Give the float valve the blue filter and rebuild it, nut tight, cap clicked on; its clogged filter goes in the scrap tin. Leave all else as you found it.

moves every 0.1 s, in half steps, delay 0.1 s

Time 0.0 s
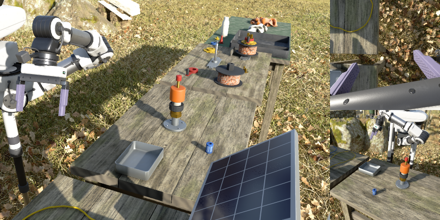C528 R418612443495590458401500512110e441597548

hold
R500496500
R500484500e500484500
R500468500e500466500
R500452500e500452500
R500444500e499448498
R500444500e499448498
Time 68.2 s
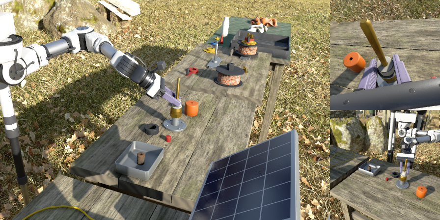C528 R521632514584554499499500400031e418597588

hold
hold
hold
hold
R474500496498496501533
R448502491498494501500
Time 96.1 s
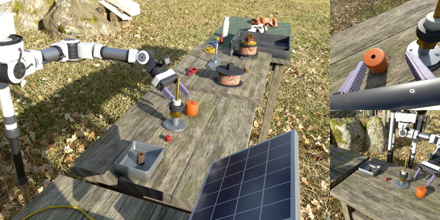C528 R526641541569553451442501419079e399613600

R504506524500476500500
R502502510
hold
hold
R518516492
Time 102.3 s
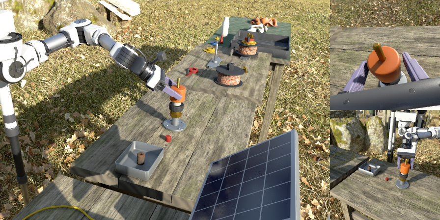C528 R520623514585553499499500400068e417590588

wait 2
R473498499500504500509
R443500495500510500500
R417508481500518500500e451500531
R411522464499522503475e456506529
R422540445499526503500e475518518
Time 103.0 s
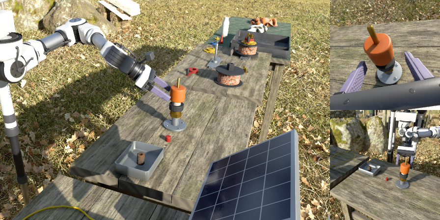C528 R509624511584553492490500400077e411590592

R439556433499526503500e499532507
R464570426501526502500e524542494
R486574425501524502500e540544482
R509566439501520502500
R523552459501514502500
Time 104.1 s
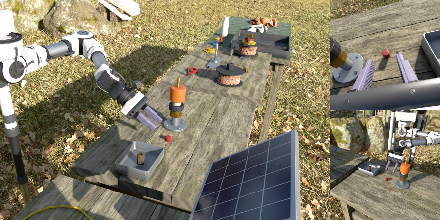C528 R501645491578554470465499406045e416603590

R537530485
R552542479e540524471
R551542481e540520471
R540532486502500499500e529516476
R524520491502500499463e516518486
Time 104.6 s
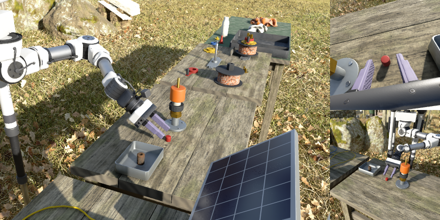C528 R510652487578555470465499406045e423607586

R511508495
R505504498500500500500
hold
R500500500
hold
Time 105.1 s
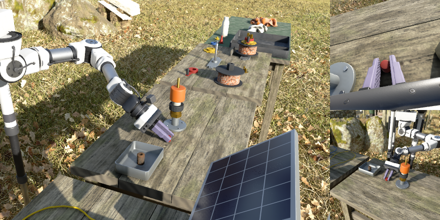C528 R513655486578555470465500406018e425610583

hold
hold
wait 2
R500472500
R501442502500496500500
R502412505500490500500e504436494
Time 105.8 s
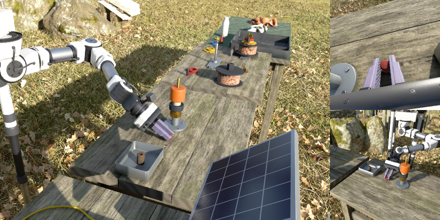C528 R513651486578555471465500406018e425609584

R503398512500486500500e501428493
R506388519500482500500e497422493
R508386527500480500500e494428492
R509392535500480500500e487430495
R513396543500480500500
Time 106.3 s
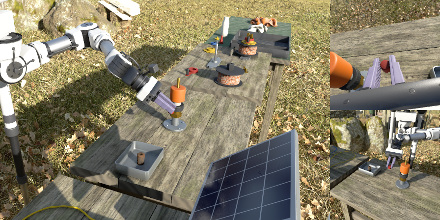C528 R514625490581555482478500402018e425592582

R516402554500480500500
R518410564500480500500
R520426577500482500500
R521444580502484499500
R518480564502488499500
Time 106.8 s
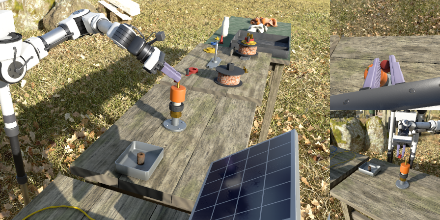C528 R518603506583555495494500400018e419579583

R513510543
R507518521
R501508508
hold
hold
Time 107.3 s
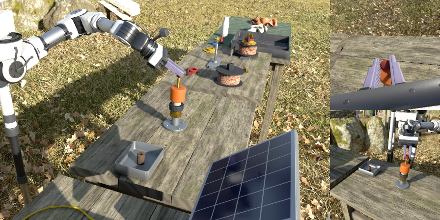C528 R521604514584555499498500400018e416579586

hold
R500508500
R500516500
R500522500
R500522500
R502526499e501506502
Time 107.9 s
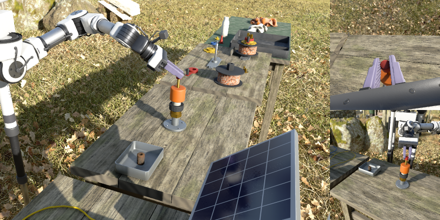C528 R521606514584555499498500400018e416581586

R500524500
R500526500499498503500
hold
hold
R500516500
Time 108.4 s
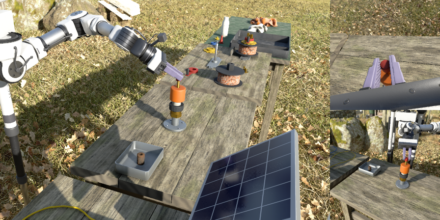C528 R520607514585553499499500400018e416581587

R500506500
R500500500
R500496500
R500494500
hold
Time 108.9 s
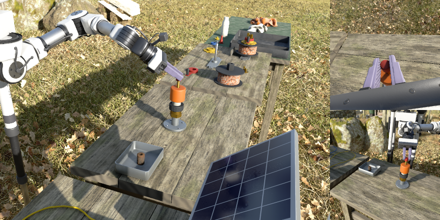C528 R520607514583555499499500400018e416581586

hold
R500498500499500498510
R500500500499500498512
hold
hold
hold
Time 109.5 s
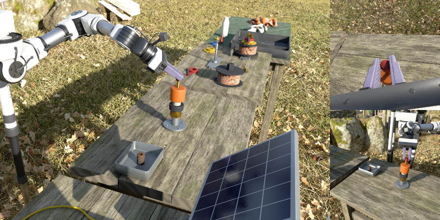C528 R520607514584555499499500400019e416581586

R497500499500502500530
R480492500
R461478500
R450464501
R447454500
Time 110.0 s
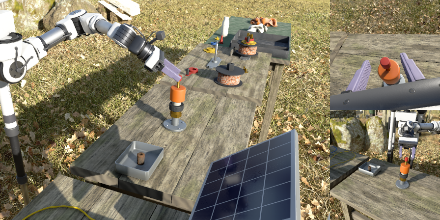C528 R517605514584555498498500400060e413580588

R455454498
R464458499e482486504
R480474500e495500502
hold
hold
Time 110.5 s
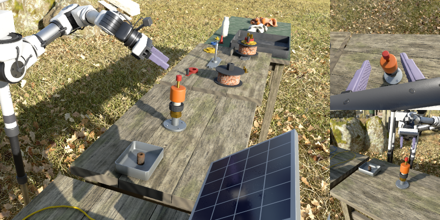C528 R507595514584555499498500400060e408576590

hold
R500500500
hold
hold
hold
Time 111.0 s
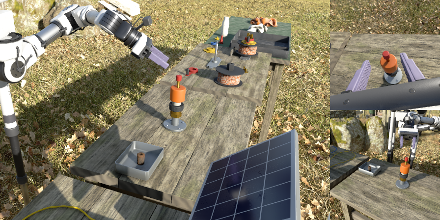C528 R507595514584555498498500400060e408576590

hold
hold
hold
hold
hold
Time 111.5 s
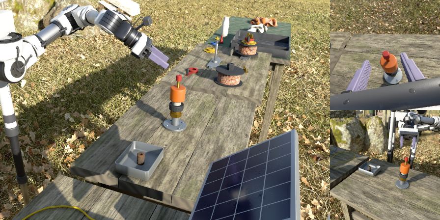C528 R507595514584555498498500400060e408576590

done
